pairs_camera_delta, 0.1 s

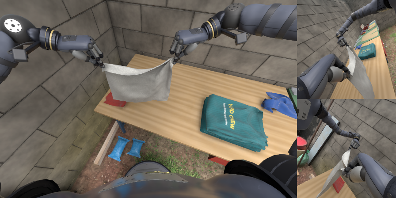R 99 -150 449, -42 58 70, -89 -11 -44, 0, tips 5 45 123, 19 41 122, 6 45 63, -10 43 56, -22 42 51. L -180 -130 434, 42 45 79, -89 38 25, 0, tips 10 -42 125, 18 -49 125, 6 -45 63, -10 -43 56, -22 -42 51. Base. Head -5 55. Camera 1496, 0 -57 -82

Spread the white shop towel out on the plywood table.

R: position x=-1 y=+0 z=+0 rotation rx=+0.0 ry=+0.1 rz=+0.0 thumb thumb_x=+11 thumb_y=+14 thumb_z=-4 index index_x=+1 index_y=-8 index_z=-4 middle middle_x=+0 middle_y=+0 middle_z=+0 ring ring_x=+0 ring_y=+0 ring_z=+0 little little_x=+1 little_y=+0 little_z=+0 | L: position x=-1 y=+0 z=+1 rotation rx=+0.0 ry=+0.0 rz=-0.1 thumb thumb_x=+6 thumb_y=-19 thumb_z=-7 index index_x=+2 index_y=+16 index_z=-7 middle middle_x=+0 middle_y=+0 middle_z=+0 ring ring_x=+0 ring_y=+0 ring_z=+0 little little_x=+0 little_y=+0 little_z=+0 | base forward=+1 left=+0 turn_left=-4.6 | head pan=+0.1 tilt=+0.0
